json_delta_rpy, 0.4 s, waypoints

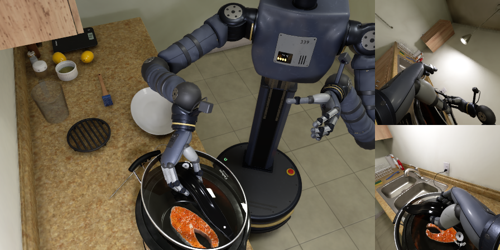R 710 -223 334, 40 54 -74, 80 -60 -1, 26, tips 15 25 124, 21 69 126, 4 61 125, -12 60 122, -28 62 109. L 493 19 429, 53 -84 8, -82 -54 -19, 96, tips 15 12 123, 21 -106 124, 4 -106 125, -13 -107 122, -28 -104 102. Camera 1141 -123 1082, -63 -16 -76, -24 97 -1

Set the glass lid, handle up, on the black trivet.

{"right": {"position": {"x": -86.7, "y": -117.3, "z": 4.0}, "rotation": {"roll": -0.6, "pitch": -1.6, "yaw": -4.6}, "grip": 0.12, "thumb": {"thumb_x": 3.2, "thumb_y": 24.4, "thumb_z": -7.8}, "index": {"index_x": -0.3, "index_y": -15.1, "index_z": -4.3}, "middle": {"middle_x": 0.4, "middle_y": -7.2, "middle_z": -2.8}, "ring": {"ring_x": 0.0, "ring_y": -0.1, "ring_z": 0.0}, "little": {"little_x": 0.4, "little_y": -1.0, "little_z": 0.0}}, "left": {"position": {"x": -1.7, "y": 0.4, "z": 0.6}, "rotation": {"roll": 0.0, "pitch": -0.1, "yaw": 0.0}}}
